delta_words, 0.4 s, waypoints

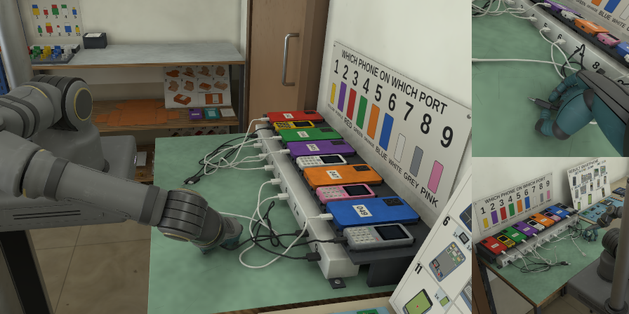R -27 504 581, -20 93 32, 84 0 54, 8, tips 15 25 90, 15 54 91, 5 36 61. Base. Camera 502, 1 46 89, 100 -1 0

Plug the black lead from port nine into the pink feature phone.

R up 2 open 2t500499501i499502500m500500501 B500500500
